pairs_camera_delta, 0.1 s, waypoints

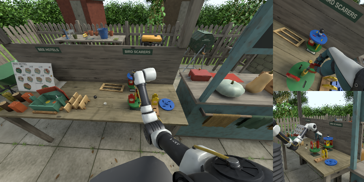R 22 -30 738, -21 72 67, 3 -68 74, 4, tips 15 36 124, 24 53 126, 6 55 125, -10 42 56, -22 41 51. Base. Camera 689, 0 -73 -68

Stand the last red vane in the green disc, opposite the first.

position x=+1 y=+3 z=+2 rotation rx=+0.2 ry=+0.4 rz=+0.6 grip=-4 thumb thumb_x=+1 thumb_y=+12 thumb_z=-4 index index_x=-1 index_y=-6 index_z=-3 middle middle_x=+0 middle_y=-5 middle_z=-2 ring ring_x=+0 ring_y=+0 ring_z=+1 little little_x=+0 little_y=+0 little_z=+1 | base forward=+0 left=+0 turn_left=+0.0
